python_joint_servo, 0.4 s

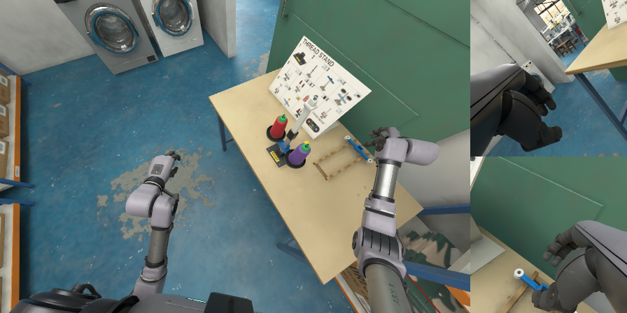R joints 31 29 74 19 -61 36, 651 -521 134, 27 19 -94, 79 -61 10, 46, tips 15 16 124, 23 77 125, 5 77 125, -11 40 66, -27 38 59. L joints -22 2 137 -5 -53 5, 408 291 120, 43 6 -90, -90 -4 -43, 25, tips 15 -27 124, 22 -67 125, 5 -67 125, -11 -40 66, -27 -38 59. Torso joints 369. Base. Head 9 67. Camera 218 9 738, 39 6 -92, 16 -99 0
right.servo_j([0.538, 0.510, 1.300, 0.325, -1.069, 0.626])
right.gripper.move(0.046)
right.move_thumb(0.015, 0.016, 0.124)
right.move_index(0.023, 0.077, 0.125)
right.move_middle(0.005, 0.077, 0.125)
right.move_ring(-0.011, 0.040, 0.066)
right.move_little(-0.027, 0.038, 0.059)
left.servo_j([-0.384, 0.037, 2.392, -0.084, -0.925, 0.087])
left.gripper.move(0.025)
left.move_thumb(0.015, -0.027, 0.124)
left.move_index(0.022, -0.067, 0.125)
left.move_middle(0.005, -0.067, 0.125)
left.move_ring(-0.011, -0.040, 0.066)
left.move_little(-0.027, -0.038, 0.059)
torso.move(0.369)
base.move(0.000, 0.000, 0.000)
head.move(0.160, 1.163)

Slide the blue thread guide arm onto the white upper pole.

right.servo_j([0.613, 0.483, 1.090, 0.206, -1.037, 0.809])
right.gripper.move(0.049)
right.move_thumb(0.015, 0.015, 0.124)
right.move_index(0.023, 0.078, 0.125)
right.move_middle(0.005, 0.079, 0.125)
left.servo_j([-0.383, 0.038, 2.392, -0.084, -0.925, 0.088])
left.gripper.move(0.024)
left.move_ring(-0.012, -0.041, 0.066)
